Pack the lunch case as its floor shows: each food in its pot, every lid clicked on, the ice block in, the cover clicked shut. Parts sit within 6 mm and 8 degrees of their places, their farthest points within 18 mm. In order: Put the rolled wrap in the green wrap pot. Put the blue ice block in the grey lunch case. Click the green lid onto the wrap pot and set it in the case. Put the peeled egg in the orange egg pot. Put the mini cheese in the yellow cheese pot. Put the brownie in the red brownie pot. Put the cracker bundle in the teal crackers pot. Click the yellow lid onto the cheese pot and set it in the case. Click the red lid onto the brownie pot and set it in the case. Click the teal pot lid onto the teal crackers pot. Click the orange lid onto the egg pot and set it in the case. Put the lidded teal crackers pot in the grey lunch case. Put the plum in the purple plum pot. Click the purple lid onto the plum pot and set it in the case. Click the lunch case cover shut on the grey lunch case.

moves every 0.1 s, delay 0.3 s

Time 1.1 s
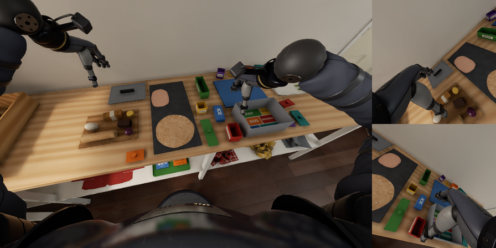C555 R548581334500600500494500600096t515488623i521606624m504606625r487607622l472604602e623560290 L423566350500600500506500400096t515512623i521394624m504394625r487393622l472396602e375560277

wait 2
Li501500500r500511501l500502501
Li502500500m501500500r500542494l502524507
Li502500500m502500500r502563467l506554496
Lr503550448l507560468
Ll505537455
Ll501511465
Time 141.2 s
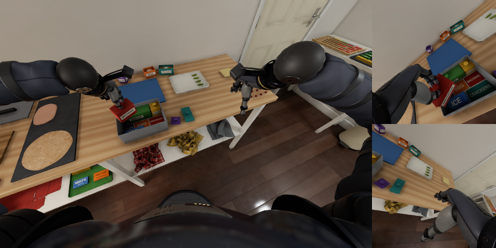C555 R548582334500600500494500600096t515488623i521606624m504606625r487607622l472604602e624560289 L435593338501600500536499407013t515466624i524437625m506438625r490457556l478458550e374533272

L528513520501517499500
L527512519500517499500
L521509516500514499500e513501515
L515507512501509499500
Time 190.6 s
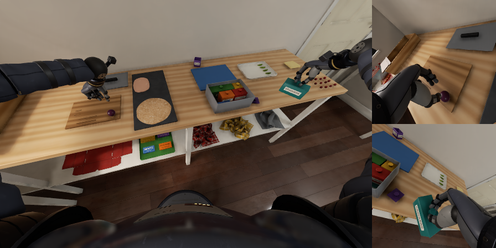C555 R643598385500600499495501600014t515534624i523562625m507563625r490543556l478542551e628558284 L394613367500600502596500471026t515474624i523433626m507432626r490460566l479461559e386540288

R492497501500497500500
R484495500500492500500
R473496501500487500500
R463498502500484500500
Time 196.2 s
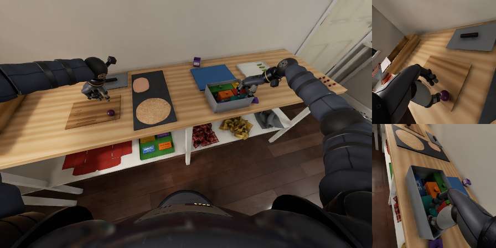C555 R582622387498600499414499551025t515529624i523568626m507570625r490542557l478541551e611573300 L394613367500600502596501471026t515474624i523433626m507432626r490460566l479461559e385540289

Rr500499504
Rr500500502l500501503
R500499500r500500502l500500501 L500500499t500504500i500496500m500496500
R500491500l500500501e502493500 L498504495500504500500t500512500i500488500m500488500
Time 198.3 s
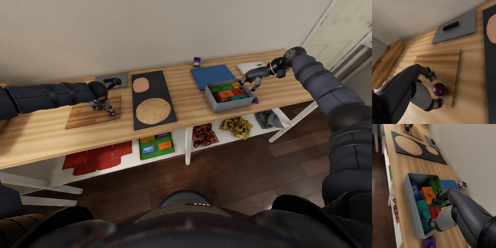C555 R582613387498600499414499551026t515526624i523567626m507568625r490541566l478539559e613568300 L393632363500600500584500446054t515488624i523419626m507419626r490460566l479461559e380547285

hold
hold
hold
L500500500t500494500i500505500m500505500
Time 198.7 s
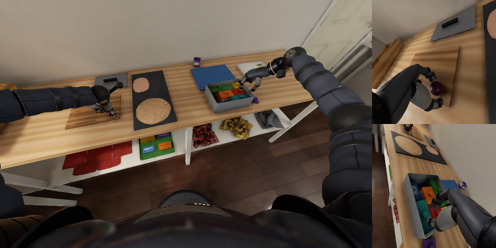C555 R582613387498600499414499551026t515526624i523567626m507568625r490541566l478539559e613568300 L393636363500600500584500446054t515488624i523419626m507419626r490460566l479461559e381549286

hold
L500501500t500494500i500505500m500506500
Lt500496500i500506500m500506500
Lt500496500i500506500m500506500
Lt500496500i500506500m500506500
Lt500496500i500506500m500506500
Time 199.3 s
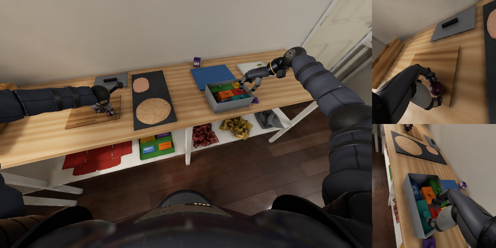C555 R582613387498600499414499551026t515526624i523567626m507568625r490541566l478539559e613568300 L393636363500600500584500446043t515482624i523424626m507424626r490460566l479461559e381549286

Lt500499500i500502500m500501500
Lt501495499i500503499m500502499r500500499
Lt501493499r500500497l500499498
Lt501492499i500505499m500504499l501500497
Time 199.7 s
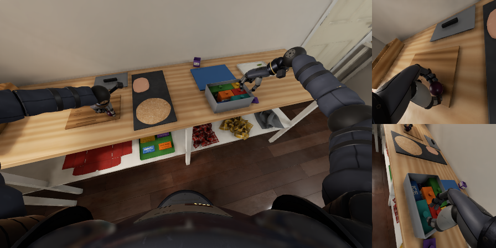C555 R582613387498600499414499551026t515526624i523567626m507568625r490541566l478539559e613568300 L393636363500600500584500446035t515480625i524430626m507430626r490460566l479461559e381549286

L500498500r500500497l501500497
L500495500i499505499r500500497l500500498
L500488500r500500497l500499498
L500481500
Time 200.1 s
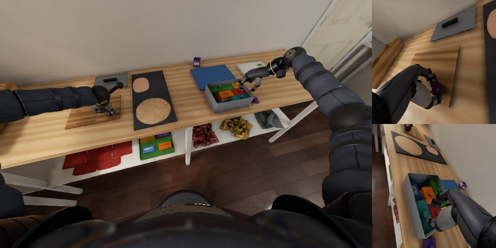C555 R582613387498600499414499551026t515526624i523567626m507568625r490541566l478539559e613568300 L393636363500600500584500446033t515479624i524430626m507431626r490460564l479461557e381549286

L500472499
L499465499r500499499l500499499e495485492
L500462500e496482492
L500463500e497484493
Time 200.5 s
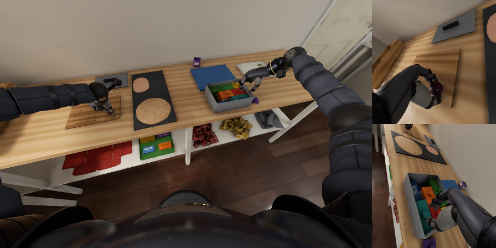C555 R582613387498600499414499551026t515526624i523567626m507568625r490541566l478539559e613568300 L393631363500600500584500446033t515479625i524431626m507431626r490460561l479460555e380547284

L500470500e497488493
L500479500
L500489500
hold
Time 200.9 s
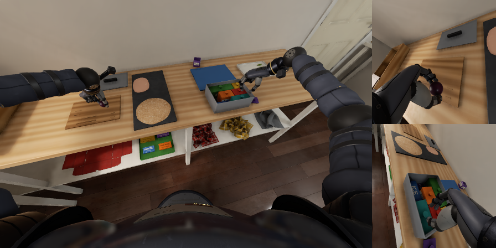C555 R582613387498600499414499551026t515526624i523567626m507568625r490541566l478539559e613568300 L392615363500600500584500446033t515479625i524431626m507431626r490459560l479459554e378541281

L500500500500501500500
hold
hold
hold
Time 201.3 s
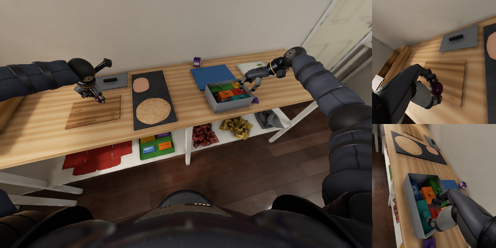C555 R582612387498600499414499551026t515526624i523567626m507568625r490541566l478539559e613568300 L392609363500600500584500446033t515479625i524431626m507431626r490459560l479459554e378538280

B503500494
B510500483
B517500471
R503502503 L502501503 B523499460
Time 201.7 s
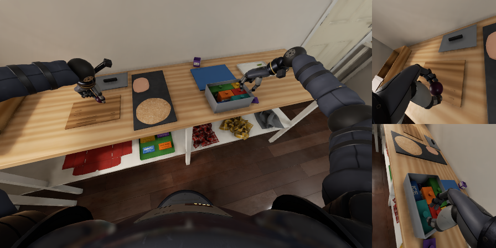C555 R582612387498600499414499551026t515526624i523567626m507568625r490541566l478539559e613568300 L392609363500600500584500445033t515479625i524431626m507431626r490459560l479459554e378538279

R503502502 L503501503 B528499450
R502501500500501500500 L503500502 B533498443
B537498436
B541497430
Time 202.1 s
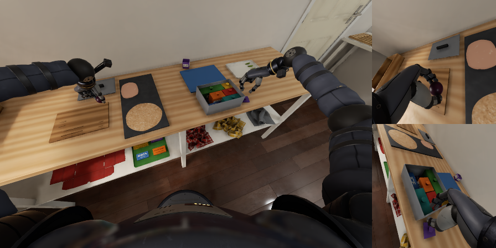C555 R583612387499600499414500551026t515526624i523567626m507568625r490541566l478539559e611568301 L393610363500600500584500445033t515479625i524431626m507431626r490459560l479459554e377539275

R501501500 B543497427
B543497426
B543497426
R501499499 L501499499 B542497427
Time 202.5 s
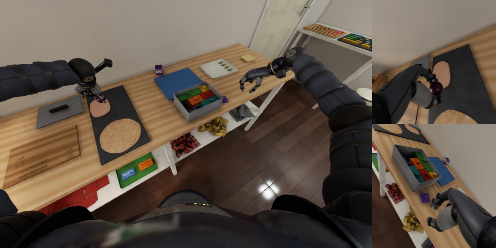C555 R583612387499600499414500552026t515526624i523567626m507568625r490541566l478539559e611568301 L393610363500600500584500445033t515479625i524431626m507431626r490459560l479459554e377539274

B540497431
B537497437
L500499499 B532498444
B527498454
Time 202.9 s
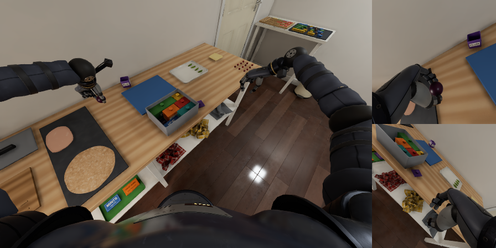C555 R583612387499600499414500552026t515526624i523567626m507568625r490541566l478539559e611568300 L393610363500600500584500445033t515479625i524431626m507431626r490459560l479459554e377538274

R499498498 L499498497 B522499463
R498498498 B515499474
L498499498 B508499485
R498499499 L497499497
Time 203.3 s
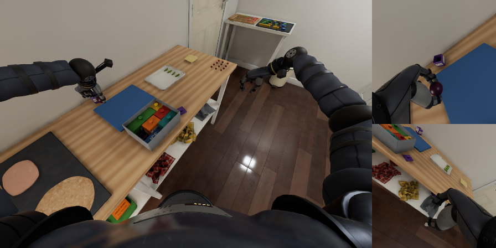C555 R583613386499600499414499552026t515526624i523567626m507568625r490541566l478539559e612568299 L393610363500600500584500445033t515479625i524431626m507431626r490459560l479459554e377538276

L498499497
R499498499500499500500
hold
R501501501500500500500
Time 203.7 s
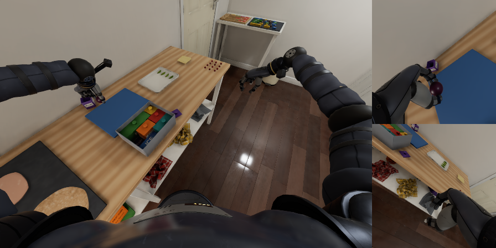C555 R582613387499600499414499552026t515526624i523567626m507568625r490541566l478539559e613568299 L392610363500600500584500445033t515479625i524431626m507431626r490459560l479459554e378539279

hold
hold
hold
hold
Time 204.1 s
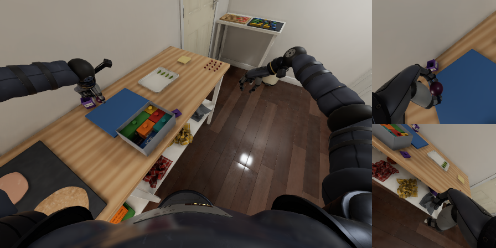C555 R582613387499600499414500551026t515526624i523567626m507568625r490541566l478539559e612568300 L392610363500600500584500445033t515479625i524431626m507431626r490459560l479459554e377539279

hold
L491502505500502500500
L480504510500503500500
L466508516500505500500
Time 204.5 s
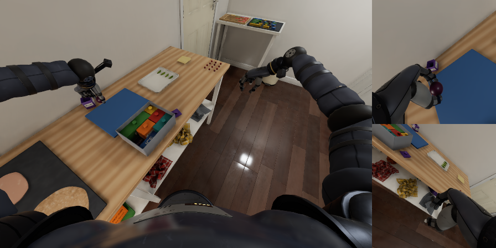C555 R582612387499600499414500551026t515526624i523567626m507568625r490541566l478539559e613568300 L392610363500600500584500445033t515479625i524431626m507431626r490459560l479459554e378539279

L456511521500507500500
L453511524500508500500e502509505
L453511525501508500500e505509509
L453511524501508500500e508511513
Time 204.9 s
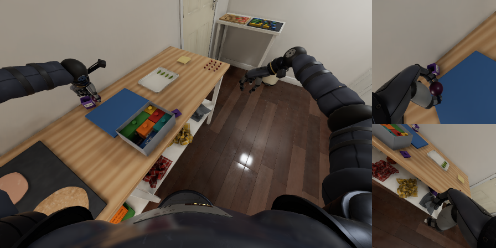C555 R582612387499600499414499551026t515526624i523567626m507568625r490541566l478539559e612568300 L381612368500600499580500440033t515479625i524431626m507431626r490459560l479459554e377541279

L455511523501508500500
L463511519501506501500
L474511513501505501500
L487507507
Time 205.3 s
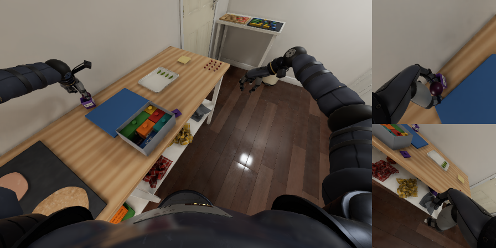C555 R582612387499600499414500551026t515526624i523567626m507568625r490541566l478539559e613568300 L360617378500600499572499431033t515479625i524431626m507431626r490459560l479459554e379545283

L496503503
hold
hold
hold
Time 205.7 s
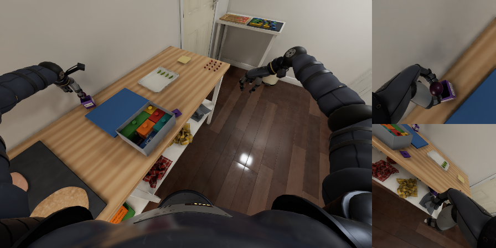C555 R582612387499600499414500551026t515526624i523567626m507568625r490541566l478539559e613568300 L351621383500600500568500426033t515479625i524431626m507431626r490459560l479459554e384552288

hold
L500504500
L500507500
L500509500
L500508500
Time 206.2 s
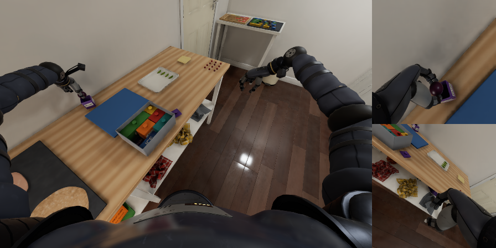C555 R582612387499600499414500551026t515526624i523567626m507568625r490541566l478539559e613568300 L351622383500600500568500427033t515479625i524431626m507431626r490459560l479459554e384552289

L500505500
L500503500
L500502500
hold
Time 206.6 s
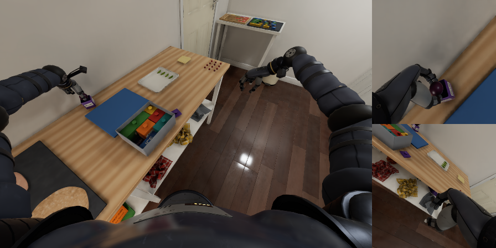C555 R582612387499600499414500551026t515526624i523567626m507568625r490541566l478539559e613568300 L350625383500600500568500427033t515479625i524431626m507431626r490459560l479459554e385554290

hold
hold
L500500500t500496500i500502500m500501500
Lt500501500i500501500m500501500
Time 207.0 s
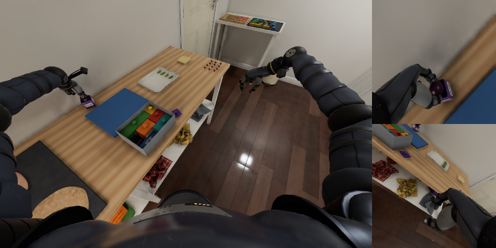C555 R582612387499600499414500551026t515526624i523567626m507568625r490541566l478539559e613568300 L350626383500600500568500427033t515479625i524431626m507431626r490459560l479459554e385555290

Lt500501500i500498500m500498500
L500500500t500503500i500497500m500497500
Lt500503500i500496500m500496500
Lt500506500i500492500m500492500r500500502l500500501
Lt500503500i500494500
Ll500501502
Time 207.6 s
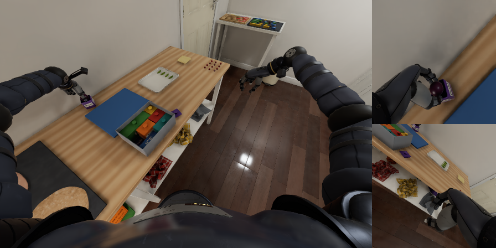C555 R582612387499600499414500551026t515526624i523567626m507568625r490541566l478539559e613568300 L350626384500600500568500427038t515482625i524428626m507429626r490459560l479459554e385555290

Lr500500502
Ll500500502
Lr499500502l500500502
Lr499500502
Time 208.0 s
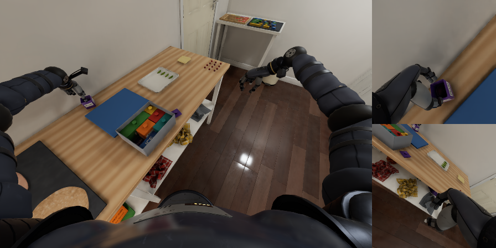C555 R582612387499600499414500551026t515526624i523567626m507568625r490541566l478539559e613568300 L350626384500600500568500427049t515485625i524422626m507422626r490459562l478460555e385555290

Lr500500502l500500502
L502496499t500494500i500506500m500506500r500501502l501501502
L505487499500501500500
L515482498t500494499i500506499m500506499
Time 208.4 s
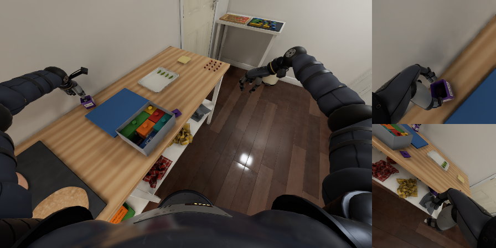C555 R582612387499600499414500551026t515526624i523567626m507568625r490541566l478539559e613568300 L350626384500600500568500427049t515485625i524422626m507421626r490459564l478460557e385555290

L532482495500502500500t500494499i500504499m500505499
L545487493499502500500m499502499e493479490
L550491493499502500500t500499500i500501500m500502500
L551494493500503499500t500499500m500501500
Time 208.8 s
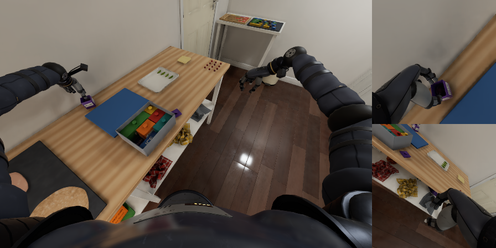C555 R582612387499600499414500551026t515526624i523567626m507568625r490541566l478539559e613568300 L355621383500600500567500426035t515479624i524429625m507428625r490460566l479461559e383552288

L551496493500503499500t501496500i500502500m500503500r500499498l500499498
L551496493500502500500t500499500i500499500m499500500r500499500l500500501e504492504
L551497493499502500500t500495499i500502500m500502500r500500499l500500499e507492507
L551496493499503500500t500502500i500500501m500499500r500500501l500500501e508493508
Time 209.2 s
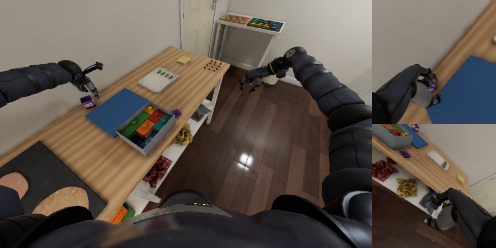C555 R582613387499600499414499551026t515526624i523567626m507568625r490541566l478539559e612568300 L377617380500600500564500423031t515476624i524430625m507431625r490460566l479461559e380545285

L551496493500503499500e510492510
L551496493500503499500r500500501
L550496493
L551496493499502500500
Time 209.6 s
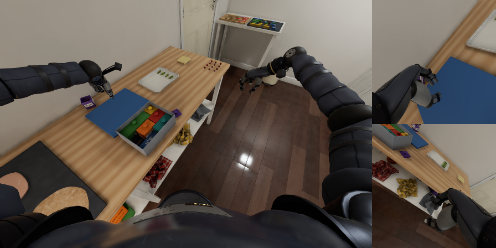C555 R582613387499600499414500551026t515526624i523567626m507568625r490541566l478539559e612568300 L400616377499600500561500421027t515474624i524431626m506432625r490459565l478461559e383542287

L551496493499503500500e519494516
L551496493500503500500e522492517
L551496493500503500500
L551497493
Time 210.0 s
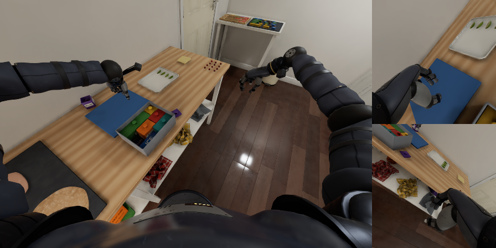C555 R582612387499600499414500551026t515526624i523567626m507568625r490541566l478539559e613568300 L423614375500600500558500419030t515476624i524431626m506431625r490460566l478461559e389540293

L551498493500502499500
L551500493500503499500e529498517
L551502493500503500500e533497517
L550506493500503500500
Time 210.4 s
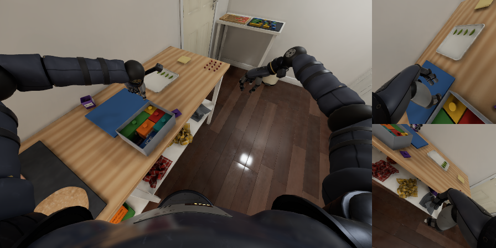C555 R582612387499600499414500551026t515526624i523567626m507568625r490541566l478539559e613568300 L446612372500600500555500417030t515476624i524431626m506431625r490460566l478461559e399537301

L549512493
L544520494500502500500
L538529495500503500500e534517512
L528533496500503500500e526517508
